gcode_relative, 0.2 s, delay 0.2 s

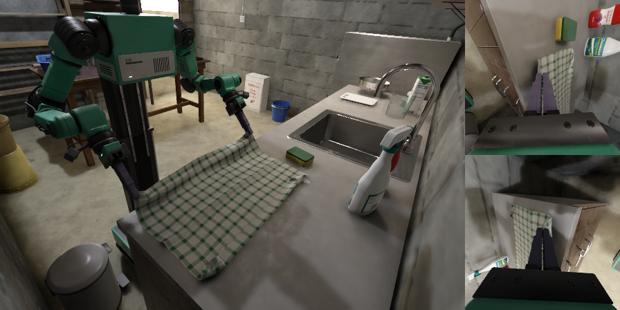R 448 -297 987, 71 0 -71, -71 1 -71, 2. L 447 216 989, 71 -6 -71, 70 -5 71, 2. Camera 923 -504 1411, -52 67 -53, 77 64 5

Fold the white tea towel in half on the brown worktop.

T1 G91 G1 X2.6 Y-2.1 Z34.6 A0.3 B7.4 C-0.1 S0.3
T2 G91 G1 X2.9 Y-0.4 Z34.2 A0.1 B7.3 C1.3 S0.2
